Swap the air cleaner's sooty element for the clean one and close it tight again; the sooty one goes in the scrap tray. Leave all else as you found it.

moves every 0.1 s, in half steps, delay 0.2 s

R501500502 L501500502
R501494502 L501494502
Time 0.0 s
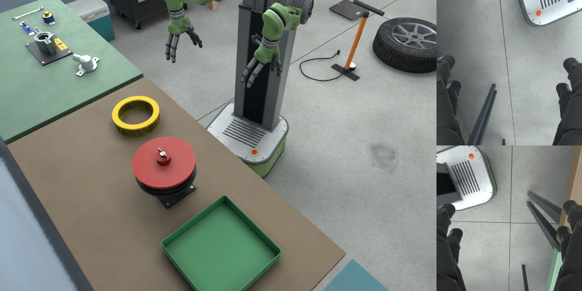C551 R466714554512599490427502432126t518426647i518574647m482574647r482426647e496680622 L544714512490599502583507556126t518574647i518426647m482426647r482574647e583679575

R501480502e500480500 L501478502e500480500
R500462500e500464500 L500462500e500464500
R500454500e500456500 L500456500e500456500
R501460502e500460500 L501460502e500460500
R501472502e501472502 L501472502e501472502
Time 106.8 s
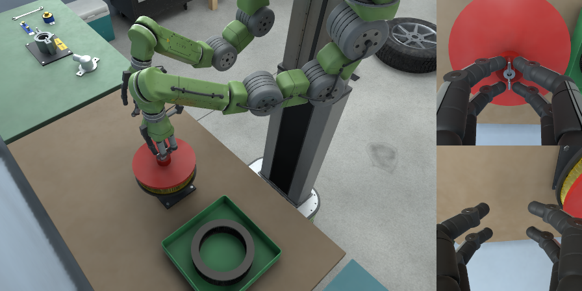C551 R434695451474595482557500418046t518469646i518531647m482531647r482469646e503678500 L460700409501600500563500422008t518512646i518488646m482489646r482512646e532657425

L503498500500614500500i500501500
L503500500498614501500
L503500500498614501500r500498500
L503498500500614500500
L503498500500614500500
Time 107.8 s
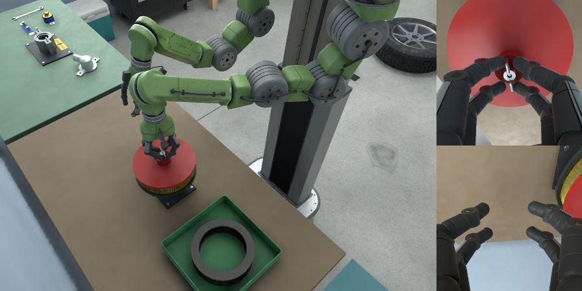C551 R434695451474595482557500418046t518469646i518531647m482531647r482469646e503678500 L460700408500600500403500476008t518512646i518487647m482489646r482513647e534649426

L503498500501614502500i500502499
Re499498498 L503498500501614502500r500497499e499502498
L503494500500606500500r500497499
L504478502500570500500i500503499
L503462500500520500500
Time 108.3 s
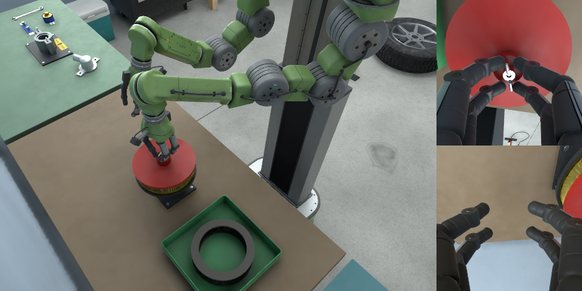C551 R434695451474595482557500418046t518469646i518531647m482531647r482469646e503678500 L460700408500600500429500570008t518512646i518488647m482489646r482512647e534648426

L503468500500458500500
L504488499500412500500i500501500r500501500
L504498499500390500500i500499500
L503500500500386500500
L503500500500386500500i500498500
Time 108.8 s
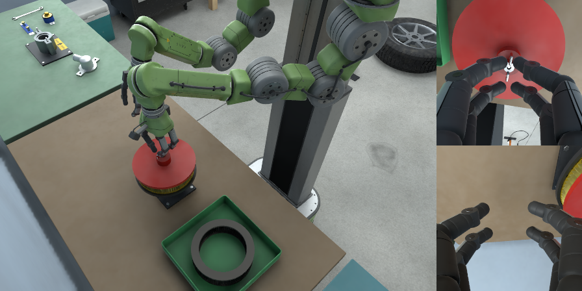C551 R434695452474595482557500418046t518469646i518531647m482531647r482469646e504678500 L460695409500600500416500554006t518512646i518490646m482489646r482510646e534646426

L503500500500386500500
L503498500500388500500
L503498500500388500500
L503498500500386500500
L503498500500386500500e496506498
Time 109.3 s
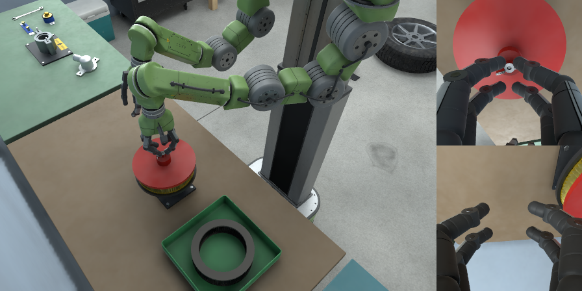C551 R434695451474595482557500418046t518469646i518531647m482531647r482469646e503678500 L460695408500600500410500456008t518512646i518488646m482489646r482511646e533652425

L503498500500386500500e499496498
L504500499500388500500
L504500499500386500500e496504498
L503498500500386500500e496498498
L503498500500386500500e496496498
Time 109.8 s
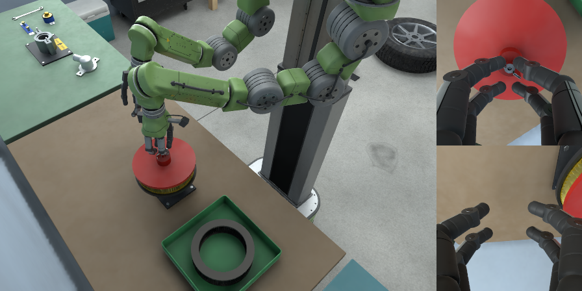C551 R434695451474595482557500418046t518469646i518531647m482531647r482469646e504677500 L460695408500600500492500400008t518512646i518488646m482489646r482512646e532655425

Re499502498 L503500500500394500500e499496498
L503498500500432500500
hold
hold
hold
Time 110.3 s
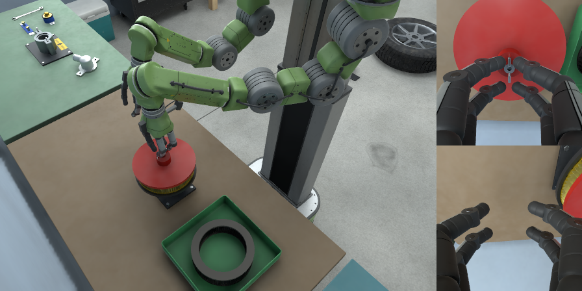C551 R434695451474595482557500418046t518469646i518531647m482531647r482469646e504677500 L460695409500600500567500426008t518512646i518488646m482489646r482512646e532654425

L503520500
L503538500500508500500
L504532499500544500500
L503510500501586502500
L503498500501608502500
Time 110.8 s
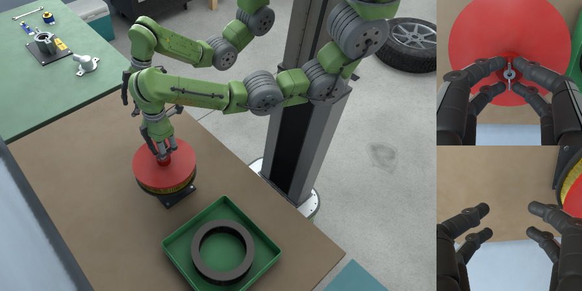C551 R434695451474595482557500418046t518469646i518531647m482531647r482469646e504677500 L460700409501600500563499422008t518512646i518488646m482489646r482512646e532657425

L503498500500614500500r500499500
L503498500500614500500i500501500
L503498500500614500500
L503500500500614500500i500502500
L503500500500614500500r500497499
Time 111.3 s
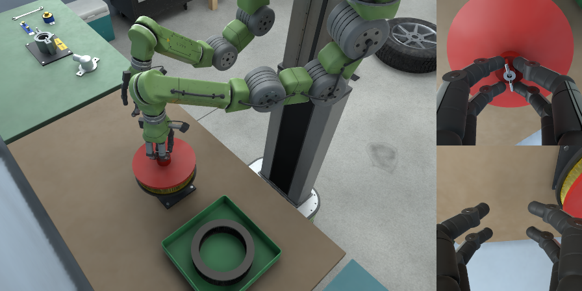C551 R434695451474595482557500418046t518469646i518531647m482531647r482469646e504677500 L460700408500600500471500404009t518512646i518487647m482489646r482514647e533654426

L503498500500614500500
L503498500501614502500i500502500
L503498500501614502500r500497499e503492500
L504498499498614501500i500503499
L503498500498614501500r500497499e500500500
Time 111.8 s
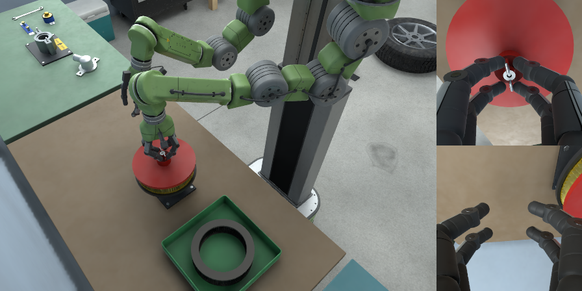C551 R434695451474595482557500418046t518469646i518531647m482531647r482469646e504677500 L460701408500600500403500476009t518512646i518487647m482489646r482513647e534649426

L503498500500614500500
L503498500502614499500r500497499e496500498
L503494500500606500500r500497499
L503478500500568500500
L503462500501520502500
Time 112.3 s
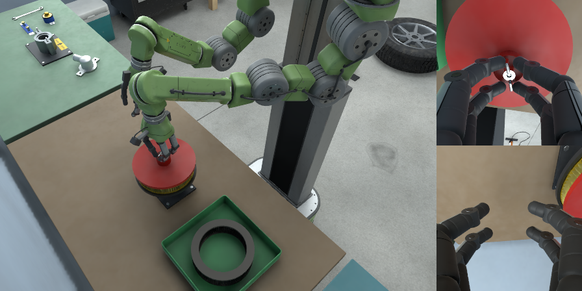C551 R434695451474595482557500418046t518469646i518531647m482531647r482469646e503678500 L460701408501600500429500570008t518512646i518488647m482489646r482512647e534648426

L503468500501460502500
L506488501500412500500i500501500r500501500
L504498499500390500500i500499500
L503500500500386500500
L503500500500386500500
